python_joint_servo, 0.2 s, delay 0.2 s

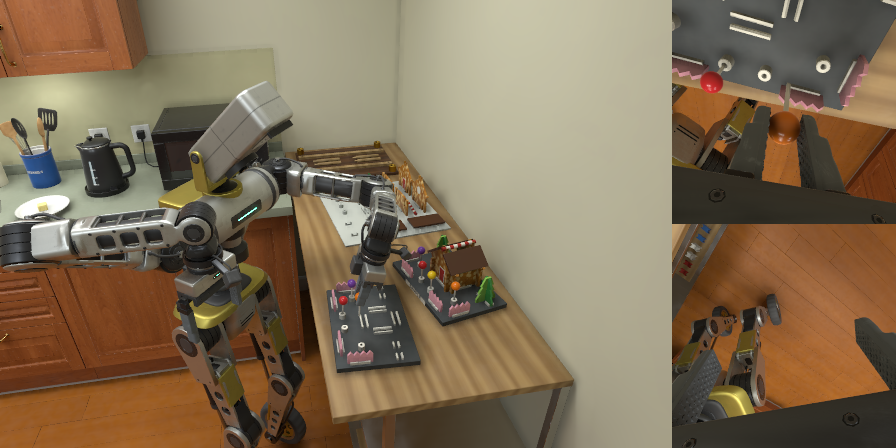R joints 8 121 17 123 -51 93 -144, 288 -319 302, 0 0 -100, 0 -100 0, 110. L joints 84 17 -76 84 -81 101 105, 426 17 158, -23 -11 -97, 59 -81 -5, 23. Torso joints 471. Base. Camera 851 -803 914, -44 74 -51, 87 49 -3
right.servo_j([0.147, 2.113, 0.288, 2.139, -0.882, 1.618, -2.516])
right.gripper.move(0.110)
left.servo_j([1.474, 0.292, -1.320, 1.460, -1.421, 1.767, 1.834])
left.gripper.move(0.023)
torso.move(0.471)
base.move(0.000, 0.000, 0.000)

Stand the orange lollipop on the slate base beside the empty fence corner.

right.servo_j([0.149, 2.112, 0.288, 2.139, -0.881, 1.619, -2.516])
left.servo_j([1.423, 0.170, -1.380, 1.278, -1.500, 1.689, 1.733])
left.gripper.move(0.019)
